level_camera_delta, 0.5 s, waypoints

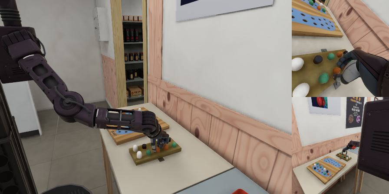R 43 452 605, 0 100 0, 55 0 83, 25, tips 13 20 104, 20 58 105, 5 58 105, -9 34 55, -18 32 50. Camera 491, -1 33 94, 100 2 0

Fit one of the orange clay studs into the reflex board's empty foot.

R500505500500500501477t500502500i500494500m500494500r500499501l499500501
